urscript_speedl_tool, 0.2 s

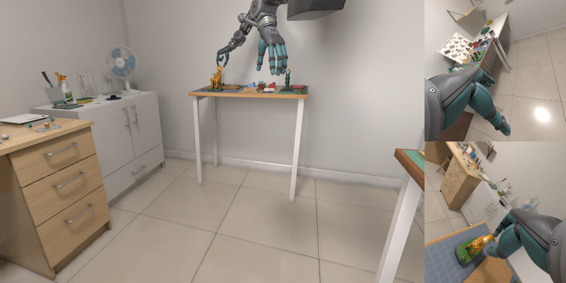R 65 55 1767, -16 98 15, -98 -14 -12, 16, tips 15 25 125, 15 68 125, 6 44 74, -10 41 66. L 183 46 820, -7 100 4, -26 -6 96, 96, tips 15 12 123, 21 -106 124, 4 -106 125, -13 -107 122. Base. Camera 1063, -1 34 94, 100 3 0

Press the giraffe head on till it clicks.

speedl(in_tool([0.004, -0.005, 0.016, 0.00, 0.00, 0.00]), a=5) # right
rq_move(214) # right
set_thumb([0.000, 0.000, 0.000]) # right
set_index([0.000, 0.000, 0.000]) # right
set_middle([0.000, 0.000, 0.000]) # right
set_ring([0.000, 0.000, 0.000]) # right
speedl(in_tool([0.000, 0.000, 0.000, 0.00, 0.00, 0.00]), a=5) # left
rq_move(0) # left
set_thumb([0.000, 0.000, 0.000]) # left
set_index([0.000, 0.000, 0.000]) # left
set_middle([0.000, 0.000, 0.000]) # left
set_ring([0.000, 0.000, 0.000]) # left
set_base([0.000, 0.000, 0.00])
